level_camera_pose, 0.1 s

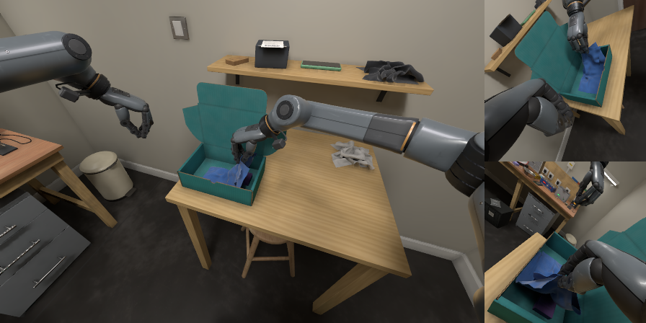R -2 389 443, -11 99 5, -94 -12 33, 0, tips 17 41 124, 24 55 126, 6 51 126, -13 48 121. L -305 302 463, -7 100 -4, -86 -8 -50, 0, tips 16 -41 123, 24 -52 125, 6 -51 125, -13 -52 121. Base. Head 0 42. Camera 1300, 0 67 74, 100 0 0
R499597361489599505406488533000t500500500i500500500m500500500r500500500 L424576366493600496414492450000t500500500i500500500m500500500r500500500 B500500500 E500500

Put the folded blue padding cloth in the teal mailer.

R498599361492600504406491533000t504531486i499480491m500488493r499500500 Lt501498499i500501499m500501500 E499500
